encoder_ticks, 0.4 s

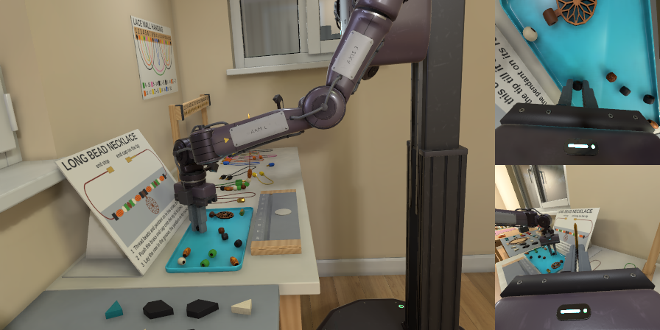R joints -28 49 -15 107 -2 32 -150, 432 -175 216, 71 71 0, 71 -71 -1, 4. L joints 26 6 -7 54 -39 -77 100, 555 200 20, 0 0 -100, -85 52 0, 17. Torso joints 835. Base. Camera 305 1141 417, 11 -96 -24, -99 -9 -8
1726,2609,1873,3267,2023,2413,346,4,2348,2118,1971,2662,1601,1176,3189,17,835,0,0,2048

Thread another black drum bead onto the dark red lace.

1725,2609,1874,3268,2023,2413,346,0,2260,2116,1960,2867,1556,1134,3213,9,835,0,0,2048
